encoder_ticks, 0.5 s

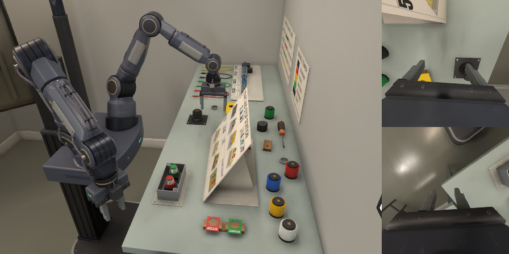R joints 15 6 -26 110 -16 53 -3, 301 -458 121, -1 0 -100, 49 87 0, 43. L joints -22 35 -32 90 -2 57 85, 502 241 113, 0 -1 -100, -100 3 0, 98. Torso joints 520. Base. Camera 669 -996 769, -19 83 -52, 98 20 -4
2222,2112,1754,3299,1866,2652,2016,43,1795,2447,1682,3077,2024,2699,3014,98,520,0,0,2048

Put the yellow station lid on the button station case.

2222,2112,1754,3300,1865,2652,2017,43,1983,2543,1670,2831,2089,2798,2967,98,520,0,0,2048
